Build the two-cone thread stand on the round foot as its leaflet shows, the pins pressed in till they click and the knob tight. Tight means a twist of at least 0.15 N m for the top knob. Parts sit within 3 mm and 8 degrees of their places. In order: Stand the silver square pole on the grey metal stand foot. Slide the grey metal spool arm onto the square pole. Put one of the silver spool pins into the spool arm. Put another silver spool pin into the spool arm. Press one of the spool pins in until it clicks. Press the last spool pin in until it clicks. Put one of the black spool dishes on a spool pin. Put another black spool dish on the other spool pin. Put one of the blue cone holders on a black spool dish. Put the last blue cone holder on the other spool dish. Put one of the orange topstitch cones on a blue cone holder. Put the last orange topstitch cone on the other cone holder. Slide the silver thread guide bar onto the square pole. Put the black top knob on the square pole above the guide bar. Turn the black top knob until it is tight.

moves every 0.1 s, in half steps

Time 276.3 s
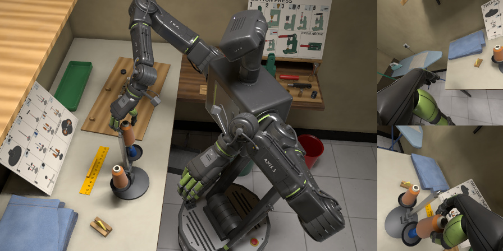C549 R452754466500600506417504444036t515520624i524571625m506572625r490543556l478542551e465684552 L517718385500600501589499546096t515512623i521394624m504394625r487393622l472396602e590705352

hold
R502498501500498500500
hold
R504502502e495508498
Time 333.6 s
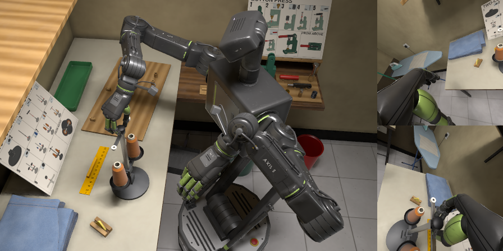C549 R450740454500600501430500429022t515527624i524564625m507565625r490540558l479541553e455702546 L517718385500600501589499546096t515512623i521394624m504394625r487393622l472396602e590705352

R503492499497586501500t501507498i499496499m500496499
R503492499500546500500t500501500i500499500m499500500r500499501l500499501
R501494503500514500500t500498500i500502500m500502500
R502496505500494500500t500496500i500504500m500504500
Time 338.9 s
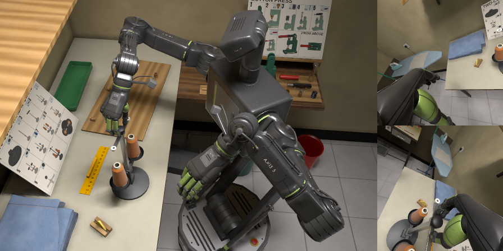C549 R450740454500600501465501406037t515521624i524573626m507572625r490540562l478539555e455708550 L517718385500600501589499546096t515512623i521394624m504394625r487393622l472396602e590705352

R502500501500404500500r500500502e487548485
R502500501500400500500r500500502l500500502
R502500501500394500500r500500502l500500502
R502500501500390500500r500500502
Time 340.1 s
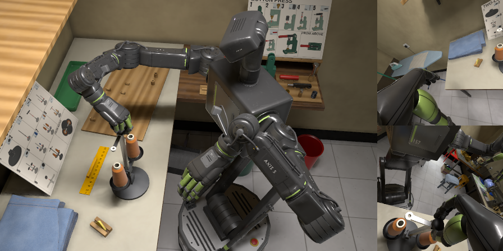C549 R450740453500600500592500461025t514524625i524561627m507566625r490540566l478539560e450717527 L517718385500600501589499546096t515512623i521394624m504394625r487393622l472396602e590705352

R500498504499612502500t503518495i499496497m499492497r500500497l501500497e511492597
R502496501497610501500t503515496i499495498r500500497
R502496501497608501500t502515496i499493498m499489496r500500497l500500497
R502494501497602501500t501514496r500500497e519468555
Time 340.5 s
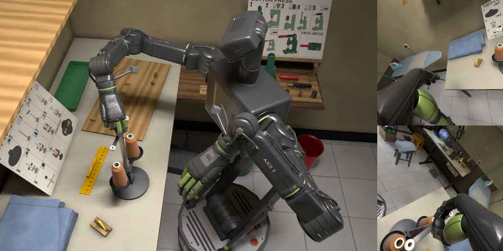C549 R450740454500600501526501403020t516528624i524561625m506567626r490540562l479539556e453715546 L517718385500600501589499546096t515512623i521394624m504394625r487393622l472396602e590705352

R502494501497600501500r500500497l500500498
R502494501497598501500m500490497r500500497l501501498
R502494501496596498500
R502494501498596499500r500501498l500501498e502456472
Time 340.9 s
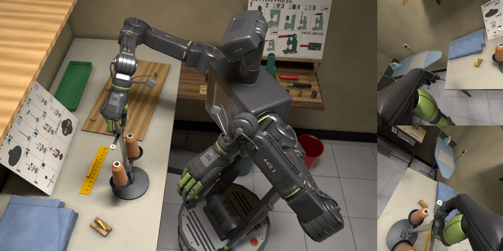C549 R450740454500600500454500411020t516528624i524560625m506566626r491540559l479540554e455707550 L517718385500600501589499546096t515512623i521394624m504394625r487393622l472396602e590705352

R503494499498602499500
R504494500497600501500t501511497i499496499m500492497
R504494502499568502500t500504499i500499500m500497499
R502494501500528500500t500499500i500501500m500501500r500499501l501500501
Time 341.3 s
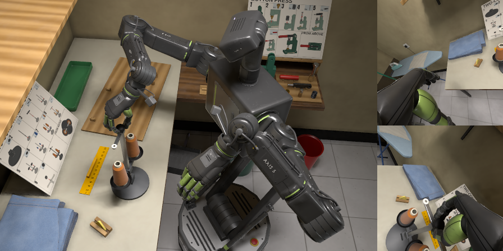C549 R450740454500600500411500455021t516528624i524560625m506566626r491541558l479541552e455699539 L517718385500600501589499546096t515512623i521394624m504394625r487393622l472396602e590705352

R501494503500502500500t500497500i500503500m500503500
R500496504500484500500t500495500i500505500m500505500e503500512
R502498505503446499500t500493500i500511500m500506499r500500502l500499502
R502500505503410499500t500496500i500509500m500503499l500499504
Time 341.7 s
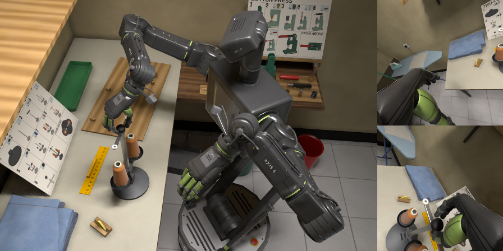C549 R450740453500600500413500451030t515523624i524565626m506571626r491540559l479541553e455700543 L517718385500600501589499546096t515512623i521394624m504394625r487393622l472396602e590705352

R498500504500398500500t500499500r499501504
R498502504500402500500l500499504
R499500502500404500500r500501503l500500502
R502500501500406500500r500500502l500500502
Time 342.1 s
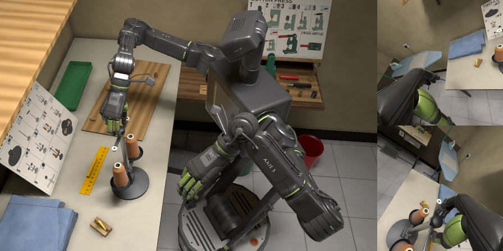C549 R450740454500600501477501403037t515521624i524572626m506573625r490540563l479539558e455710550 L517718385500600501589499546096t515512623i521394624m504394625r487393622l472396602e590705352

R502500501500402500500r500500502l500500501e484546473
R502500501501396498500r500500502
R502500501501390498500
R504500502500388500500e484510414
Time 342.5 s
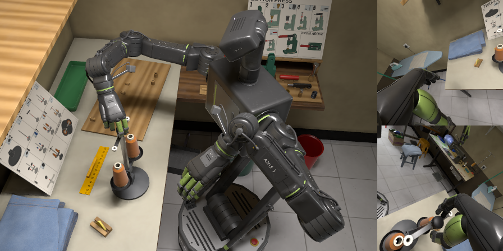C549 R450740454501600500552500414037t515521624i524573626m506573625r490540566l479539559e451717540 L517718385500600501589499546096t515512623i521394624m504394625r487393622l472396602e590705352

R504500502500388500500t500505500i500494500m500495500e490494405
R504498502499390502500
R504498502499412502500t500505500i499494500m500495500
R503498503502460501500t500504500i499494500m500495500
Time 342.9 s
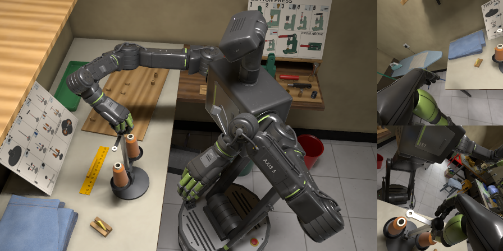C549 R450740454501600499595499469028t516525624i524567626m506568625r490540566l479539559e450717521 L517718385500600501589499546096t515512623i521394624m504394625r487393622l472396602e590705352

Rt499500500i500494500m500495500
R500498504i500494500m501500500
Rt500506499i500498499m500499499
Rt501514497i499498498m500497498r500500498l500500498
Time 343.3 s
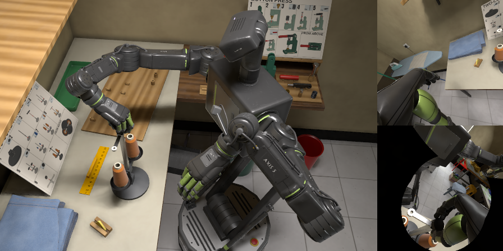C549 R450740454500600500598500478024t515524625i524562626m506566625r490540566l479539559e450717519 L517718385500600501589499546096t515512623i521394624m504394625r487393622l472396602e590705352

Rm500495499r500500497l501500497
Ri499496499m500494498
Rt500510498i499495499r500500497l501501497
R503498503500506500500r500500497
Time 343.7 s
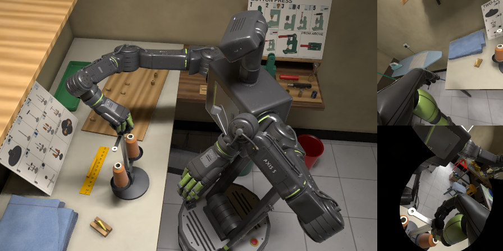C549 R450740453500600500598500478022t516527624i524563625m506567625r490540563l479540556e450717519 L517718385500600501589499546096t515512623i521394624m504394625r487393622l472396602e590705352

R500498504499542502500r500500497l500500498e498500539
R500498504499584502500r500500497l500500498
R499498506497606501500t502511497m500493498l500500498e505502601
R500498504497608501500t502513497i499495499r500501497l500501498
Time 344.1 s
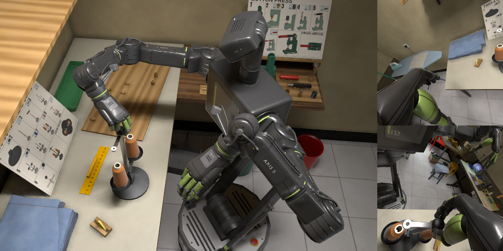C549 R450740454499600501574501433022t515527625i523563625m506566625r490540559l479540553e450717534 L517718385500600501589499546096t515512623i521394624m504394625r487393622l472396602e590705352

R500496504498610499500t502514496i499494498m500492497l500501498e518482587
R501496503498608499500t502515496
R502496501497604501500r499501499l500501499
R503494499497598501500m499492497
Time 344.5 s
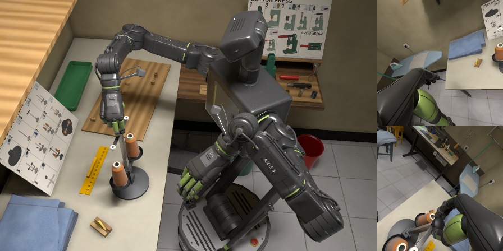C549 R450740454500600501512501401022t515527624i523562625m507566625r491541557l479541551e454712549 L517718385500600501589499546096t515512623i521394624m504394625r487393622l472396602e590705352

R502494501497596501500r499501499
R502494501497596501500e507454490
R504494500498596499500
R504494500498602499500
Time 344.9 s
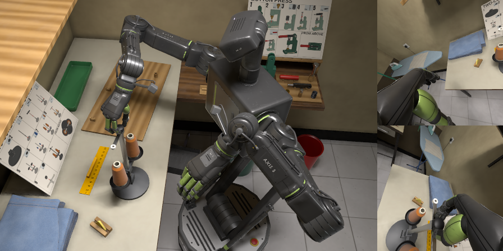C549 R450740454500600501436501423022t515528624i523562625m506566625r490542556l478542551e456703548 L517718385500600501589499546096t515512623i521394624m504394625r487393622l472396602e590705352

R502494501497592501500t501509498i500497499m500495498
R502494501499556502500t500501500i500499500m500499500
Rt500498500i500502500m500502500
R501496503501498498500t500496500i500504500m500504500
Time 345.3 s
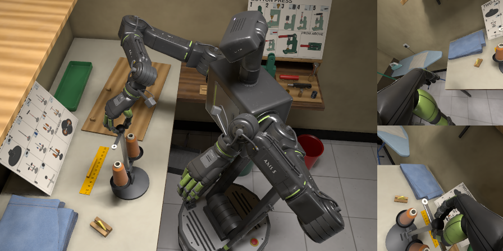C549 R450740453499600500409499458024t515526625i524563625m506568626r490542556l478542551e455698539 L517718385500600501589499546096t515512623i521394624m504394625r487393622l472396602e590705352

R500500504501472498500t500494500i500509500m500506500r500499501l500499501e502508521
R500502504501432498500m500504500r501497503l500500503
R500500504502406501500t500498500r500499506l500499503
R500500504500400500500r500500505l501498506
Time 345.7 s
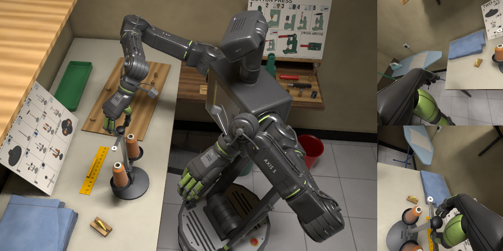C549 R450740454500600501436501424036t515521625i524572625m506573626r490540559l478541554e455703547 L517718385500600501589499546096t515512623i521394624m504394625r487393622l472396602e590705352

R501500503500402500500r500499503
R501500503500404500500r500500502l500500503
R500500500500404500500r500500502l500500502e487546485
R500500500500402500500r500501503
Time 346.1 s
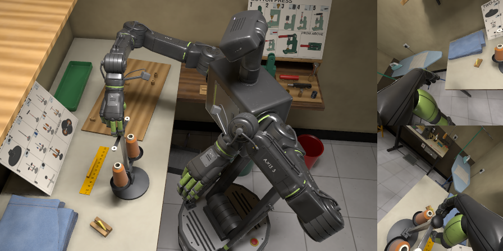C549 R450740454500600501503501400036t515521625i524572625m506573626r490540564l478540558e454713549 L517718385500600501589499546096t515512623i521394624m504394625r487393622l472396602e590705352

R502500501500394500500r500500502
R504500502500390500500
R504500502502388501500t500503500i500498500m500497500r500500501e486504410
R504498502502388501500t500506500i500495500m500495500
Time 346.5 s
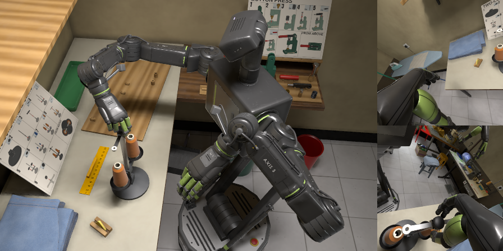C549 R450740454500600500575500434035t515522625i524572625m506572626r490540566l478539559e450718533 L517718385500600501589499546096t515512623i521394624m504394625r487393622l472396602e590705352

R504498502502392501500t500506500m500495500e500484399
R504500502500426500500t500505500i500495500m500495500e505480436
R503496503500474500500t500502500i500495500m500495500
R502496505501532503500t500500499i500495500m501499499e499490526
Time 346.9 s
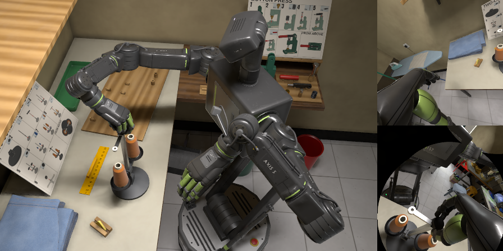C549 R450740453501600499598499481025t515526625i524565625m506567626r490540566l478539559e451715520 L517718385500600501589499546096t515512623i521394624m504394625r487393622l472396602e590705352

R499498506501580503500t500503499i500499500m501498499
R499498508499604502500t501510498i499499499m500496498r500500499
R500498504497610501500t502515497i499497499m499493498r500500497l501500497
R500496500497610501500t502516496i499494498m499491497
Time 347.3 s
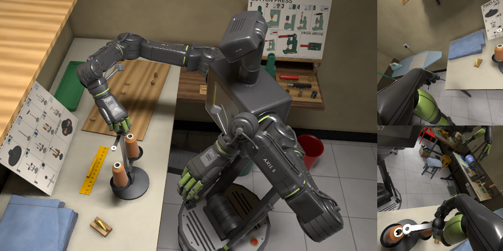C549 R450740454499600501563501422023t515528624i523564625m506567626r490540565l479539558e451715538 L517718385500600501589499546096t515512623i521394624m504394625r487393622l472396602e590705352

R500496500497608501500r500500497e520476573
R502496501497602501500m500490497r500500497l501500498
R504494502497598501500r500500497l500500498
R504494502498596499500r500500497l500500498
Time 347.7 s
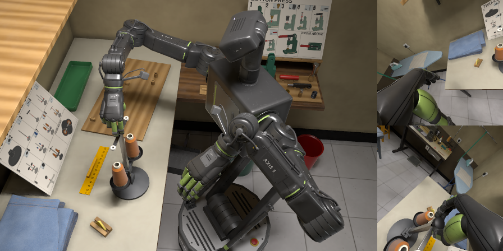C549 R450740454499600501500501400022t515528624i524563625m506567626r490540562l479539556e455709550 L517718385500600501589499546096t515512623i521394624m504394625r487393622l472396602e590705352

R502494501498596499500r500500497l500500498
R503494499497598501500e505450474
R503494499497604501500r500501498l500501498
R503494499498600499500t501511497i499496499m500493497
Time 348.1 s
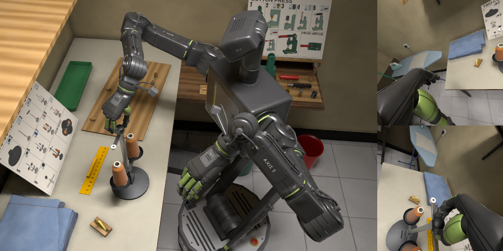C549 R450741454500600501426501433022t516528624i524563625m506567626r490540558l479540553e456699546 L517718385500600501589499546096t515512623i521394624m504394625r487393622l472396602e590705352

R502494501498568499500t500504499i500499500m500497499r500500501l500500501
R502494501500528500500t500499500i500501500m500501500
R501494503500502500500t500497500i500503500m500503500
R502496505500488500500t500495500i500505500m500505500
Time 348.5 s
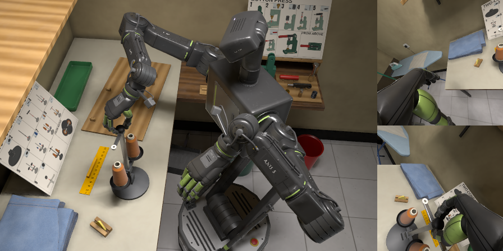C549 R450740453500600500410500457026t515526625i524565625m507569626r490540559l478540554e456696539 L517718385500600501589499546096t515512623i521394624m504394625r487393622l472396602e590705352

R502498505500476500500t500494500i500507500m500505499r500500502l500500502e502504519
R500500504502468501500t500496500m500502499r500500504l500500503
R501500503500466500500r500500504l500500503
R501500503500466500500r500501503l500500503
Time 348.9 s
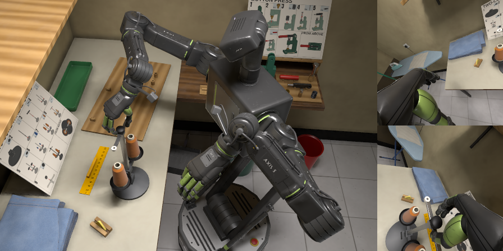C549 R450740454500600500421500439036t515521625i524572625m507573625r490540563l478540556e456698544 L517718385500600501589499546096t515512623i521394624m504394625r487393622l472396602e590705352

R501498503500464500500r500500502
R501498503500464500500r500500502
R501500503500446500500l501500501
R501500503501420498500l501499501
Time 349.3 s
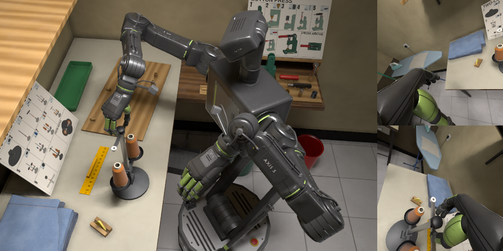C549 R450740454500600501445501417036t515521624i524572625m507573625r491540565l478540559e456703549 L517718385500600501589499546096t515512623i521394624m504394625r487393622l472396602e590705352

R500500504501408498500
R501500503500406500500
R499500502499404502500
R502500501499396502500
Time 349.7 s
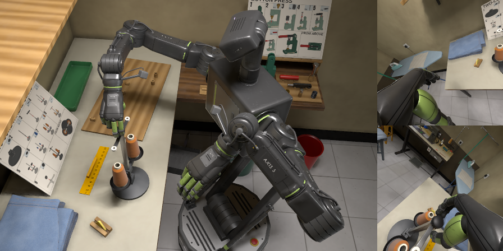C549 R450740454500600501511501401036t515521624i524572625m507573625r491540566l479539559e454711549 L517718385500600501589499546096t515512623i521394624m504394625r487393622l472396602e590705352

R504500502502390501500
R504500502502388501500
R503498499500388500500t500506500i500496500m500495500
R504498502500390500500e493496398
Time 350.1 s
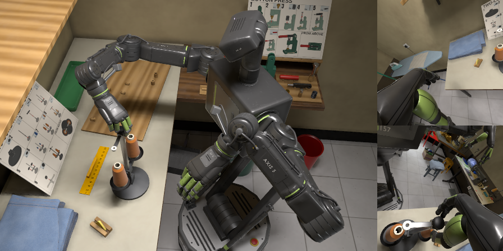C549 R450740454500600500581500441034t515522625i524571625m507571625r491540566l479539559e450716531 L517718385500600501589499546096t515512623i521394624m504394625r487393622l472396602e590705352

R504498502502404501500t500505500i500496500m500495500
R504498502502448501500t500505500i500496500m500495500
R503500503502488501500t499500500i500496500m500495500
Ri500496501m500500499
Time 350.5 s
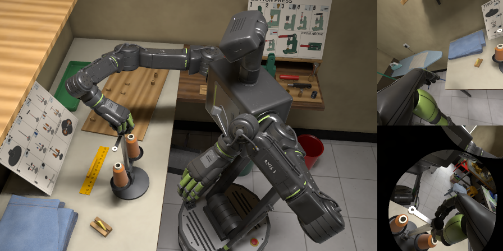C549 R450740453500600500598500481025t516526625i524565625m507566626r491540566l479539559e450715519 L517718385500600501589499546096t515512623i521394624m504394625r487393622l472396602e590705352

Ri500496500m500501499
Ri500494500
Rt500505499i500497499m500498500
Rt501510498i499497499m500496499r500500498l500501499
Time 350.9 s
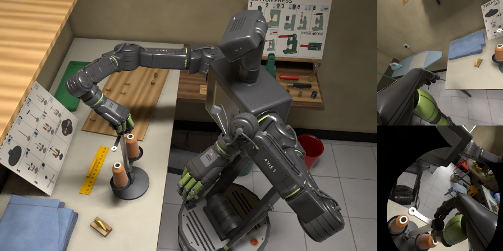C549 R450740454500600500598500480024t514525625i524562626m507567625r491540566l479539559e451715519 L517718385500600501589499546096t515512623i521394624m504394625r487393622l472396602e590705352

Rr500500497l500500497
R501500503i499497499
Rt501510498i499495499m499495499r500500497l501500497
Rt502511497i499495498r500500497
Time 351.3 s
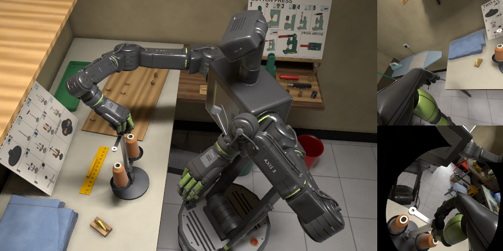C549 R450740454500600500598500480023t515527624i524562626m506566625r491540562l479539556e451715519 L517718385500600501589499546096t515512623i521394624m504394625r487393622l472396602e590705352

Rl501501498
Rm500495498r499500497l500500498
R501500503500502500500l500500498
R501500503499534502500t502516496i499492498m500492497r500501498l500501498
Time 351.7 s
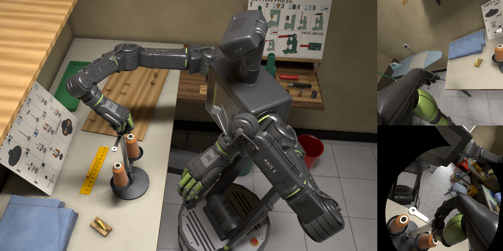C549 R450740453500600500598500480022t515527624i523562625m506566625r490540559l479540553e450715519 L517718385500600501589499546096t515512623i521394624m504394625r487393622l472396602e590705352

R500498504499578502500t502520494i499490497m500490496e498502572
R499498506497602501500t502522493i499489496m500489496r500501499l500501499
R499498506497608501500t503525492i498488496m500488495r499501499l500501499e511492597
R501496503497610501500t503527491i497488496m499487495
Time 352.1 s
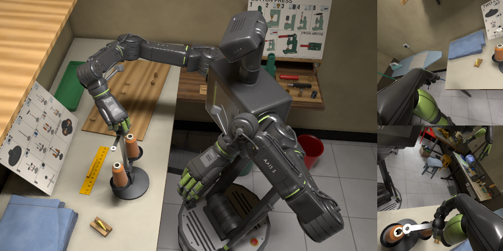C549 R450740454499600501563502423020t515528624i524561625m507566625r490541557l479541552e451715538 L517718385500600501589499546096t515512623i521394624m504394625r487393622l472396602e590705352

R502496501498610499500t504528490r500501499l500501499
R502496501497604501500m499486495r500501499
R502496501497598501500i498487495e519464541
R504494502496596500500t503526490m500486494r500501499
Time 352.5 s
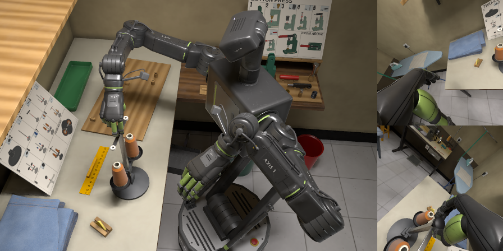C549 R450741454499600501490501400020t515529624i523561625m506566625r490542556l478542551e455709550 L517718385500600501589499546096t515512623i521394624m504394625r487393622l472396602e590705352

R504494502498596499500
R502494501498598499500
R503494499497602501500e501448450
R503494499497598501500t502519494i499491497m500490496
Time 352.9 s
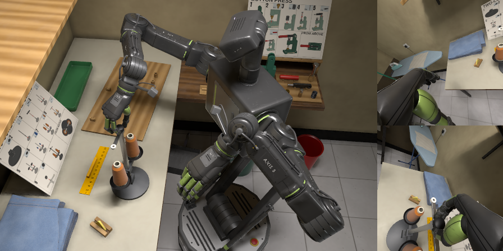C549 R450741454501600501433501426020t515529624i523561625m506566625r490543556l478542551e456700546 L517718385500600501589499546096t515512623i521394624m504394625r487393622l472396602e590705352

R502492501497564501500t501506499i500497499m500497499
R502494501500524500500t500499500i500501500m500501500
R501494503500500500500t500497500i499503500m500503500
R500496504500480500500t500496500i500506500m500505500r500500501
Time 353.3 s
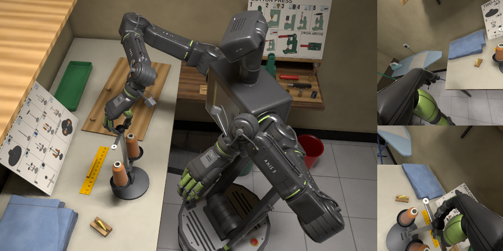C549 R450740453500600500411500455025t515526624i524563625m506568625r490543556l478542551e456696540 L517718385500600501589499546096t515512623i521394624m504394625r487393622l472396602e590705352

R500498504500444500500t500494500i500510500m500507500r500499502l500499501
R500502504502412501500t500496500i500507500m500503500r500498506l501498505
R500500504502402501500r500499504l500498504e503542552
R500500504500402500500l500498505
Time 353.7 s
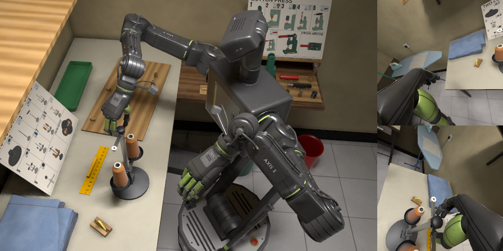C549 R450740454500600501448501415036t515521624i523572625m506573625r490541561l478540555e456703549 L517718385500600501589499546096t515512623i521394624m504394625r487393622l472396602e590705352

R501498503501404498500m500499500r500500502l500499504
R502500501501404498500l501500504
R502500501500402500500r500500502l501500502
R502500501500396500500r500500502
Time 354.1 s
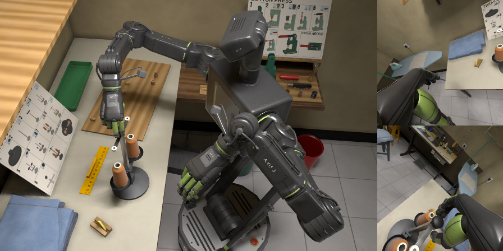C549 R450740454500600501518501402036t515521624i523572625m506572625r490541563l479539559e454712548 L517718385500600501589499546096t515512623i521394624m504394625r487393622l472396602e590705352

R502500501500390500500r500500502
R502500501500390500500r500500502
R504500502500390500500t500505500i500496500m500495500r500499502
R504500502500390500500e496496397
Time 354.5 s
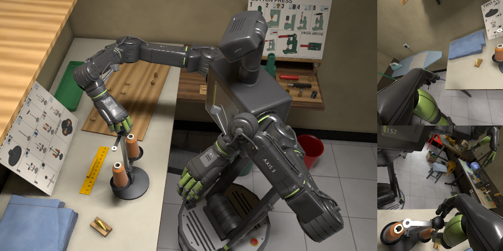C549 R450740454500600500585500447034t515522624i523571625m506571625r490541565l479539559e450717529 L517718385500600501589499546096t515512623i521394624m504394625r487393622l472396602e590705352

R504500502502412501500t500505500i500496500m500495500
Rt500504500i500496500m500495500
Rt500504500i500496500m500494500
Rt500499500i500495500m500499500
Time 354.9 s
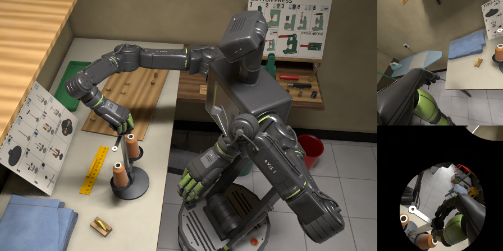C549 R450740453500600500598500483025t515526625i523566625m506566626r490540566l479539559e451715519 L517718385500600501589499546096t515512623i521394624m504394625r487393622l472396602e590705352

Ri500495500
Rt500506499i500499500m500496499
Rt501518496i499496498m500491497r500501498l500500498
Rt502520495i499495498m500491497r500500497
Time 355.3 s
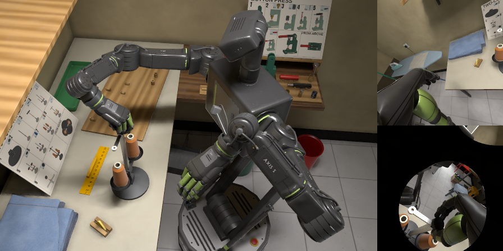C549 R450740454500600500598500482023t515526625i524564625m506565626r490540565l479539559e451715519 L517718385500600501589499546096t515512623i521394624m504394625r487393622l472396602e590705352

Rt502521494i499492497m500489496r500500497l501500497
Rt502521493i499491497m499488495r500500497
R500496504498514499500t502522493r500500497l501501497
R500496504498540499500r500500497
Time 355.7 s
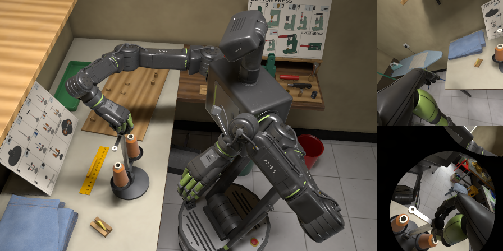C549 R450740453500600500598500478022t515528624i524564625m506565626r491540561l479539555e450715520 L517718385500600501589499546096t515512623i521394624m504394625r487393622l472396602e590705352

R500498504499560502500t502522493i498490497m500487495r500500497l500500498
R502496505499566502500t502523493r500500497l500500498e502496564
R503496503498568499500t502523492m500487494l500500498
R501496503498566499500t502526491i499489497m499486494r499501498l500501498
